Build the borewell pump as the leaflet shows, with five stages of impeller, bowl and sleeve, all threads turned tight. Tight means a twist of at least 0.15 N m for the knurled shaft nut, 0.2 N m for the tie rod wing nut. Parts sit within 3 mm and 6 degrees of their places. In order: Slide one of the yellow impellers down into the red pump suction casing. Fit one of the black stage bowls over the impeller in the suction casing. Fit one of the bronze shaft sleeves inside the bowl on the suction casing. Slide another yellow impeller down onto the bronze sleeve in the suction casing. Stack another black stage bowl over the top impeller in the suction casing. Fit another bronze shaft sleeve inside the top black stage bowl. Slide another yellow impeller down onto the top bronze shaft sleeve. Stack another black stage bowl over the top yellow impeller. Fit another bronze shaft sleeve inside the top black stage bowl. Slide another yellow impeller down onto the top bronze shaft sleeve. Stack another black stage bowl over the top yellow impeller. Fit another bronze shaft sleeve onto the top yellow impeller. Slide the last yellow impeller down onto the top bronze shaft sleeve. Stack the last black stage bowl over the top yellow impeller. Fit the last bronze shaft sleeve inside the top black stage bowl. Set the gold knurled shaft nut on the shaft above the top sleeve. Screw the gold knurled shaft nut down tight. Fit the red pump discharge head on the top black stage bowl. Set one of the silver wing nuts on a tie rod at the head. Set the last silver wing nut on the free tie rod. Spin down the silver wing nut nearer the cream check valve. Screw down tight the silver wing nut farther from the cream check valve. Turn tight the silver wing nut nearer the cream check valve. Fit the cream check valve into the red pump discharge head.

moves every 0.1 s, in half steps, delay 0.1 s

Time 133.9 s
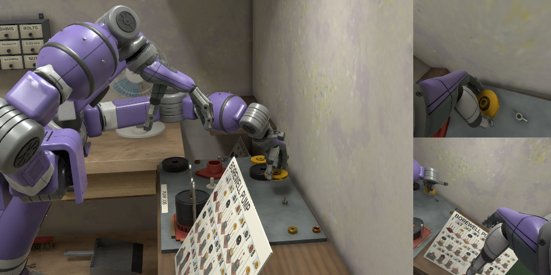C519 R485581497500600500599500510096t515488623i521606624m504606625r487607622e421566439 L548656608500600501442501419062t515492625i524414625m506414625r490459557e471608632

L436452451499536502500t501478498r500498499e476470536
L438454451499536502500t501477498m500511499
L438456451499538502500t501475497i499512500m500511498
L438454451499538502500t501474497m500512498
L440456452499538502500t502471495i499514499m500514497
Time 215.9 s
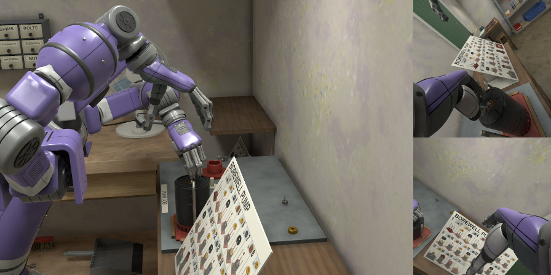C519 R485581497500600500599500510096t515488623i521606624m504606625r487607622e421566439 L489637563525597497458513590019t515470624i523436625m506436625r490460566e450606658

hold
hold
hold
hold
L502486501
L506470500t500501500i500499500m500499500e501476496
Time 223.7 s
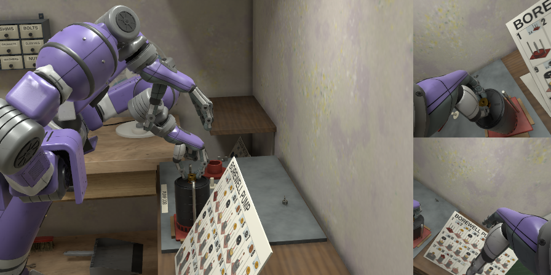C519 R485581497500600500599500510096t515488623i521606624m504606625r487607622e421566439 L488637562500600500404500472017t515468623i523436625m505436624r490457556e467586630

L500504500
L502506501500504500500
L502504501500528500500
L500502500499554502500
L500502500499580502500e464530575
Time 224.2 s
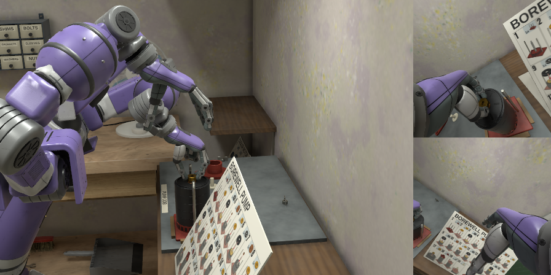C519 R485581497500600500599500510096t515488623i521606624m504606625r487607622e421566439 L488638562500600500402500481017t514469623i523436625m505436624r490457556e466587633

L500504500499600502500
L500502500498606499500
L500502500498606499500
L500502500498604499500e473540538
L501502498500600500500
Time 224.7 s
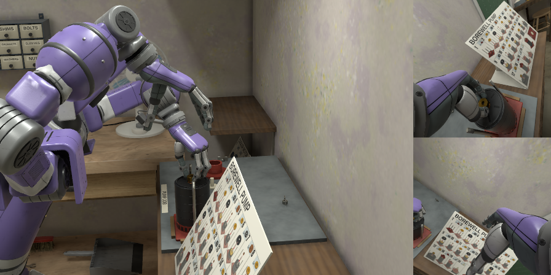C519 R485581497500600500599500510096t515488623i521606624m504606625r487607622e421566439 L488638562500600500423500563017t514469623i523437625m505436624r490457556e456599652

L501504498499600502500
L501502498499602502500m501510496
L499502497499606502500
L499502497500608500500
L499502497500608500500e553516433
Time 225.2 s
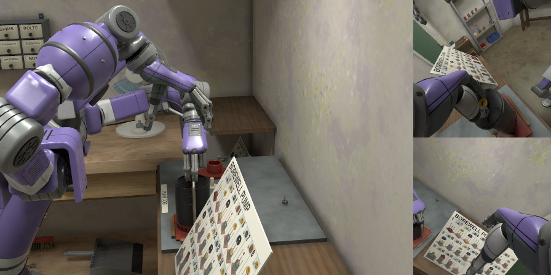C519 R485581497500600500599500510096t515488623i521606624m504606625r487607622e421566438 L488638562500600500506500600018t514469623i523437624m506437624r490457556e460608649

L497502497499608502500
L497502497499612502500e553502410
L497502497502610501500e545490409
L497502497503612499500e536460413
L497502497503610499500e523432421
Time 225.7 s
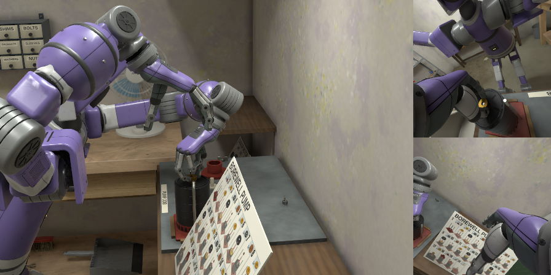C519 R485581497500600500599500510096t515488623i521606624m504606625r487607622e421566439 L488638562500600499588501548018t514470623i523438624m506437624r490457556e473610629

Re499498497 L497500497502610501500t503474490i499511496m500509497e511416426
L497500497502610501500t502476492i499510497m500508498e497400428
L496502499503596499500t500489497i499505499m500503499e489410440
L496500499503578499500t499500500i499500500m500500499e485428453
L498500499502550501500t499501500i499499500m500499500
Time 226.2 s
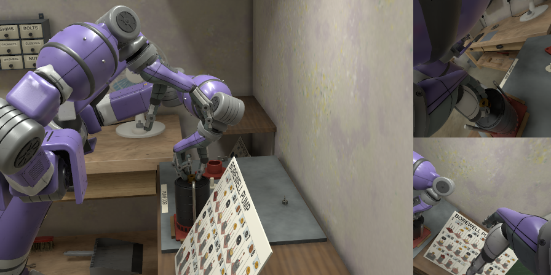C519 R485581497500600500599500510096t515488623i521606624m504606625r487607622e421566439 L488638562500600499589500454018t516470624i524437625m507437624r490457556e474588610

Lt498501500i500499500m500498500
Lt498502500i500498500m500497500
hold
hold
L499502502501482498500t500501500r500501501e497492503
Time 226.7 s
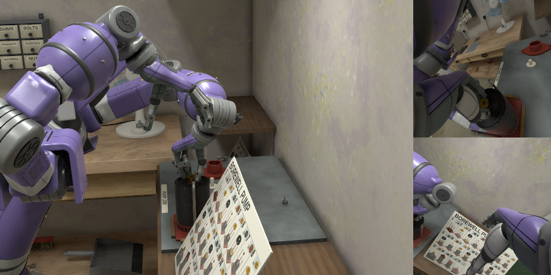C519 R485581497500600500599500510096t515488623i521606624m504606625r487607622e421566439 L488638562499600500577500436025t515474624i523434625m507434624r490457556e474584607

L501504503501454498500i500499500m500499501r500501505
L502502501500426500500t500501500m500498501r500502506e495500528
L500502500499404502500i500498500r500501506
L500500500500394500500r500501504e484498564
L501500503500392500500r500500503e481512580
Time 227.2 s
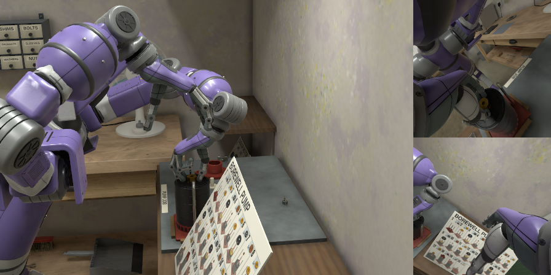C519 R485581497500600500599500510096t515488623i521606624m504606625r487607622e421566439 L488639562500600500600500491028t515475624i523432625m507432625r490459563e472584613

L499500502500392500500e479534594
L499500502500390500500m500499500e471540600
L500500500498390499500r500500501
L500500500498394499500
L500498500498390499500
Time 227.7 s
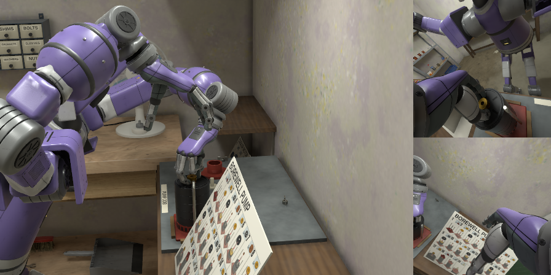C519 R485581497500600500599500510096t515488623i521606624m504606625r487607622e421566439 L488639562500600501560500580028t515475624i523432625m507431625r490459566e465589636

L500500500498392499500
L500500500498398499500
L498498499500406500500e444434518
L498498499500414500500
L498500499500422500500
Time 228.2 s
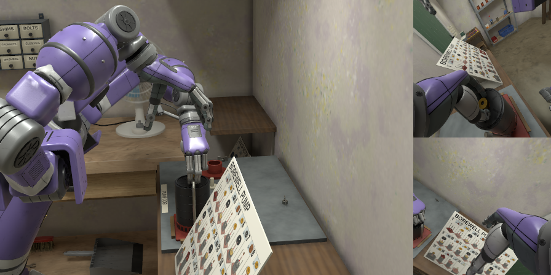C519 R485581497500600500599500510096t515488623i521606624m504606625r487607622e421566439 L488638562499600500470500595029t515475624i523432625m507431625r490459566e450579650

L498500499500432500500e478454483
L500500500500434500500e495484490
L502500501500426500500e511496487
L500498500500420500500e527506479
L501498498501412498500e548514467
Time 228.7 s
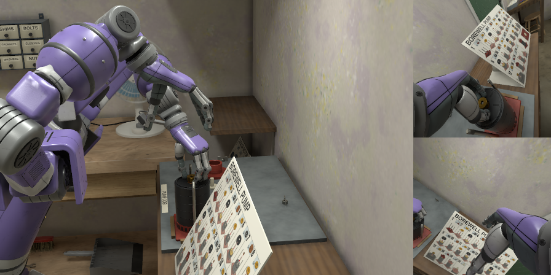C519 R485581497500600500599500510096t515488623i521606624m504606625r487607622e421566439 L488639562499600500417499556029t515475624i523432625m507431625r490459566e445568645

L503500499501400498500e567524446
L503500499500392500500e580534427
L501500498500390500500e576530413
L498502499500390500500t500496500i500504500m500504500
L498502499502394501500t500490500i500509500m500510500
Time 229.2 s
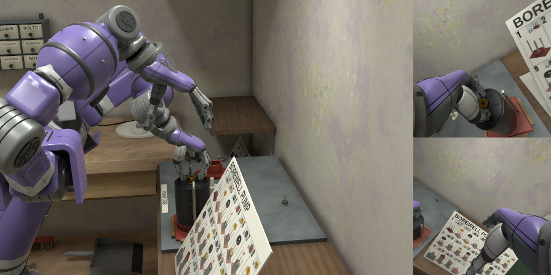C519 R485581497500600500599500510096t515488623i521606624m504606625r487607622e421566439 L488638562500600499407500465028t515475624i523432625m507431625r490459566e462575630

L498500499502400501500t500498500i501500500m499501500e523488415
L500500500502414501500t501491497i500503499m499503498r500500498
L500502500501454503500t503482494i499507497m499508496r500500497
L500502500499508502500t504476492i498510497m500510496
L500500500500558500500i498510497r500500497
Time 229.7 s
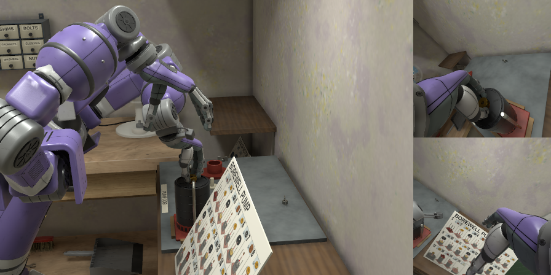C519 R485581497500600500599500510096t515488623i521606624m504606625r487607622e421566439 L488638562500600500449500414018t514469623i524436625m506436624r490459564e468573612

L500500500500590500500t504477492i498511497m500510497r500500497e482502565
L502500501500604500500
L502500501498608499500r500499497
L501500498497608501500e463536606
L501502498500610500500
